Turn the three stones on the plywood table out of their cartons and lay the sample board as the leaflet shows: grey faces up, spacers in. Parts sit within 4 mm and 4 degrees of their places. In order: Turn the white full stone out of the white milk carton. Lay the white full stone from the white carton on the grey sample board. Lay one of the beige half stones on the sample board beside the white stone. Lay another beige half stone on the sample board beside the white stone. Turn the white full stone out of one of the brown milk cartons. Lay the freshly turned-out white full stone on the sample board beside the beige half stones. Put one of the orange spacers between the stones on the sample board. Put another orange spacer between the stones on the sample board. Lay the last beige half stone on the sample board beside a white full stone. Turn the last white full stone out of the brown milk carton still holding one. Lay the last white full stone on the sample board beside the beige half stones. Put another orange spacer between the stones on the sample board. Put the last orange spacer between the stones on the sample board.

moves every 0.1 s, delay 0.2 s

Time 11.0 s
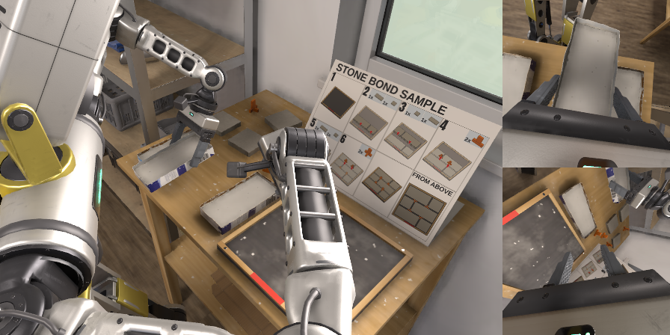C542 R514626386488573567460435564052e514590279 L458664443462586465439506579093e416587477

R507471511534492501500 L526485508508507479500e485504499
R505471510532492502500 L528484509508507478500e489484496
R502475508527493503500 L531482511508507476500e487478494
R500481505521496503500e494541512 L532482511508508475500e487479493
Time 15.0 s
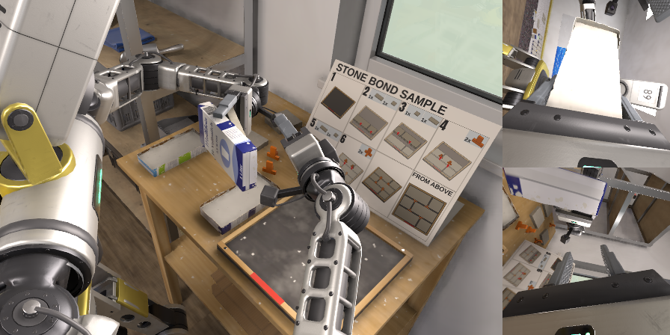C542 R518607393471507596458409494052e511626276 L485618401462497408498400504093e436620474

L503489477508516479500e541484484
L516490484507515481500
L535494498504509488500
L545498509501504495500
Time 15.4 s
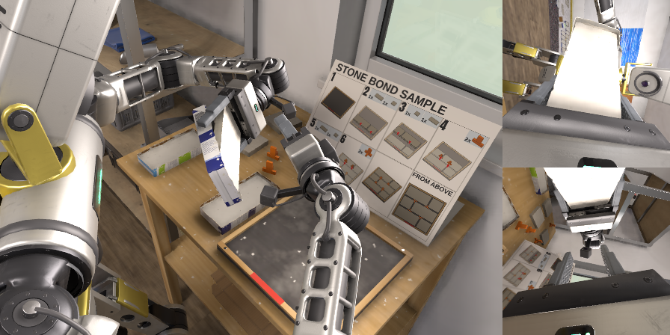C542 R518607393471507596458409494052e511627276 L486613390442528424463407494093e457614466

L540500512
L528500509
L513500504500499500500
L503500501
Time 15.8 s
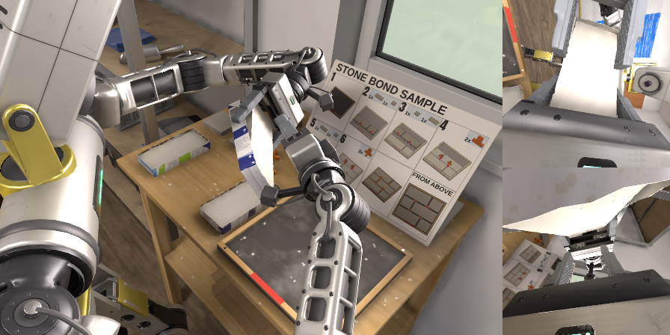C542 R518607393471507596458409494052e511627276 L502613394440532427458409494093e467612458

hold
L500499501499500500500
hold
hold
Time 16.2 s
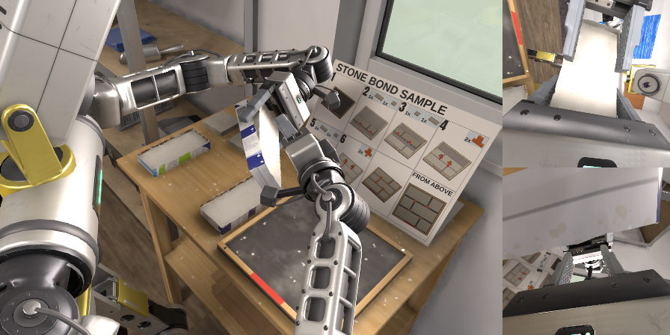C542 R518607393471507596458409494052e511627276 L504613394441533426458409493093e469611456

R495502501
R491504502e498506500
R490504502e497508501
R491504502e497508501
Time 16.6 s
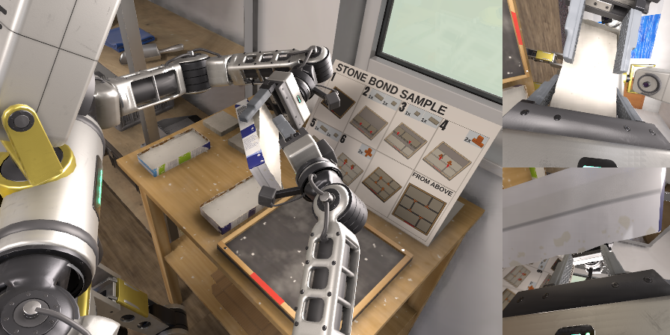C542 R516608394471507596458409494052e511628276 L504613394441533426458409494093e469612456

R492503501 L500500500
R494502501
R496502501
R496502501
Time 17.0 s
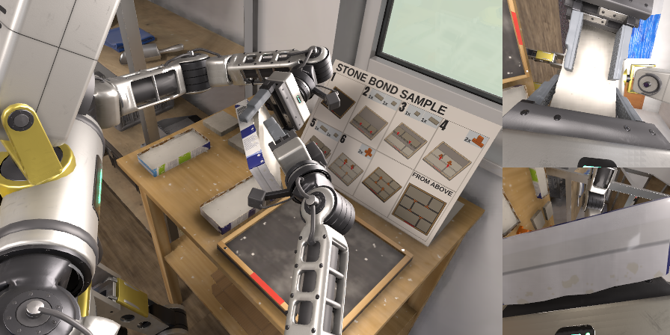C542 R513609394471507596458409494052e510630276 L504613394441532426458409494093e469611456

R495502501
R496502501
hold
R498501500
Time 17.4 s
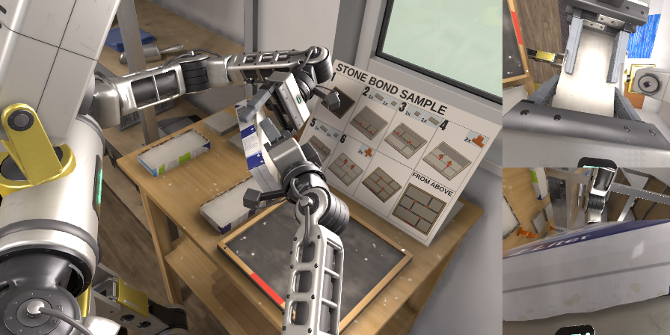C542 R511610395472507596458409494052e510630276 L504613394440533427458409494093e469612456

hold
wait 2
R499501500499499504500 L501498500498500503500
R499503500498499509500 L501498500498500508500
R499504500498499515500 L501498500497499515500
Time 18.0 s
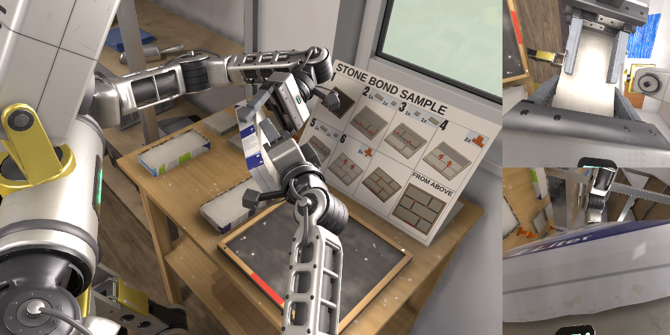C542 R511610394471506596460409494052e509630276 L504613394440531427460408494093e470612456

R499505500497500521500 L501498500497499520500
R499507501496500525500 L501498500496500525500
R499508501496499528500 L501498500495500528500
R498508500496499531500 L501498500495499530500
